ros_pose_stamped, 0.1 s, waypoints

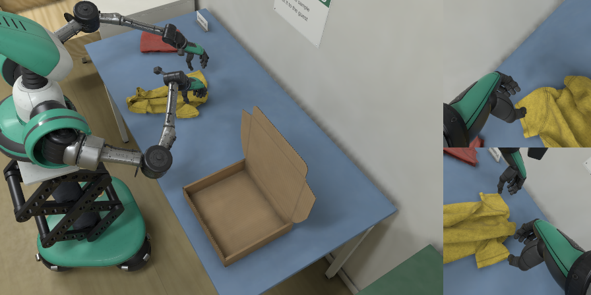R 588 -45 100, 1 1 -100, 90 43 1, 40, tips 15 20 124, 21 74 125, 4 74 125, -12 75 122, -28 77 109. L 709 133 85, 2 -1 -100, -98 18 -2, 40, tips 15 -20 124, 21 -74 125, 4 -74 125, -13 -75 122, -27 -77 109. Base. Camera 133 -1047 1194, 31 52 -80, 86 -50 1
right_pose: {position: {x: 0.5878, y: -0.0450, z: 0.0999}, orientation: {x: 0.535, y: 0.845, z: 0.007, w: 0.001}}
right_gripper: {position: 0.0396}
right_thumb: {thumb_x: 0.0152, thumb_y: 0.0199, thumb_z: 0.1239}
right_index: {index_x: 0.0210, index_y: 0.0745, index_z: 0.1253}
right_middle: {middle_x: 0.0041, middle_y: 0.0745, middle_z: 0.1252}
right_ring: {ring_x: -0.0124, ring_y: 0.0750, ring_z: 0.1218}
right_little: {little_x: -0.0277, little_y: 0.0773, little_z: 0.1092}
left_pose: {position: {x: 0.7093, y: 0.1325, z: 0.0847}, orientation: {x: -0.641, y: 0.767, z: -0.011, w: 0.005}}
left_gripper: {position: 0.0396}
left_thumb: {thumb_x: 0.0152, thumb_y: -0.0197, thumb_z: 0.1243}
left_index: {index_x: 0.0211, index_y: -0.0741, index_z: 0.1252}
left_middle: {middle_x: 0.0039, middle_y: -0.0744, middle_z: 0.1254}
left_ring: {ring_x: -0.0126, ring_y: -0.0750, ring_z: 0.1218}
left_little: {little_x: -0.0271, little_y: -0.0769, little_z: 0.1092}
base: {forward: 0.0000, left: 0.0000, turn_left: 0.000}

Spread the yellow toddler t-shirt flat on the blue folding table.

right_pose: {position: {x: 0.5875, y: -0.0449, z: 0.0976}, orientation: {x: 0.535, y: 0.845, z: 0.007, w: 0.001}}
right_gripper: {position: 0.0385}
right_thumb: {thumb_x: 0.0153, thumb_y: 0.0217, thumb_z: 0.1239}
right_index: {index_x: 0.0209, index_y: 0.0720, index_z: 0.1253}
right_middle: {middle_x: 0.0041, middle_y: 0.0719, middle_z: 0.1252}
right_ring: {ring_x: -0.0124, ring_y: 0.0724, ring_z: 0.1217}
right_little: {little_x: -0.0277, little_y: 0.0747, little_z: 0.1092}
left_pose: {position: {x: 0.7100, y: 0.1324, z: 0.0823}, orientation: {x: -0.648, y: 0.761, z: -0.014, w: 0.005}}
left_gripper: {position: 0.0384}
left_thumb: {thumb_x: 0.0153, thumb_y: -0.0216, thumb_z: 0.1243}
left_index: {index_x: 0.0211, index_y: -0.0721, index_z: 0.1252}
left_middle: {middle_x: 0.0039, middle_y: -0.0719, middle_z: 0.1255}
left_ring: {ring_x: -0.0126, ring_y: -0.0725, ring_z: 0.1218}
left_little: {little_x: -0.0271, little_y: -0.0749, little_z: 0.1092}
base: {forward: -0.0003, left: 0.0001, turn_left: 0.001}
